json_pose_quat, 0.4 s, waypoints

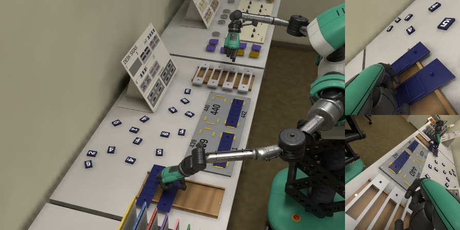R 545 -253 909, -2 -1 -100, -11 99 -1, 30, tips 16 16 107, 16 77 107, 6 44 74, -10 40 66, -21 39 60. L 612 601 801, 0 1 -100, -100 -1 0, 27, tips 16 -17 107, 16 -76 108, 6 -43 74, -10 -40 66, -22 -39 59. Base. Camera 274 1651 2023, 24 -75 -62, -95 -30 0
{"right": {"position": [0.545, -0.253, 0.909], "rotation": [0.009, 0.055, -0.998, 0.006], "gripper": 0.030, "thumb": [0.016, 0.016, 0.107], "index": [0.016, 0.077, 0.107], "middle": [0.006, 0.044, 0.074], "ring": [-0.010, 0.040, 0.066], "little": [-0.021, 0.039, 0.060]}, "left": {"position": [0.612, 0.601, 0.801], "rotation": [0.004, -0.711, 0.703, 0.005], "gripper": 0.027, "thumb": [0.016, -0.017, 0.107], "index": [0.016, -0.076, 0.108], "middle": [0.006, -0.043, 0.074], "ring": [-0.010, -0.040, 0.066], "little": [-0.022, -0.039, 0.059]}, "base": [0.000, 0.000, 0.000]}

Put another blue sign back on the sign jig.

{"right": {"position": [0.545, -0.252, 0.908], "rotation": [0.007, 0.054, -0.998, 0.008], "index": [0.016, 0.078, 0.107], "little": [-0.020, 0.039, 0.060]}, "left": {"position": [0.613, 0.601, 0.794], "rotation": [0.004, -0.711, 0.703, 0.003], "thumb": [0.017, -0.017, 0.107], "index": [0.017, -0.076, 0.108], "ring": [-0.010, -0.041, 0.065], "little": [-0.021, -0.038, 0.058]}}
